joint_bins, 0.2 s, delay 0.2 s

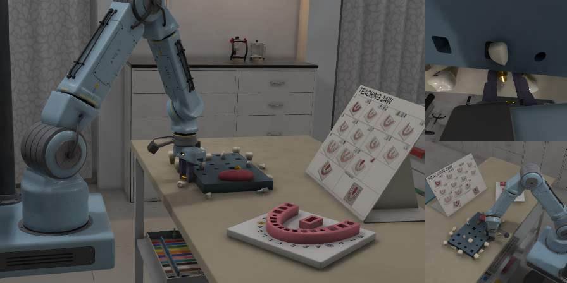R joints -30 31 2 124 -10 29 8, 411 222 14, 0 0 -100, 34 -94 0, 25. Torso joints 522. Base. Camera 41 -1372 494, 26 94 -23, 96 -26 3

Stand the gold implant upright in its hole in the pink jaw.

129 128 128 128 128 128 127 42 128 128 128 128
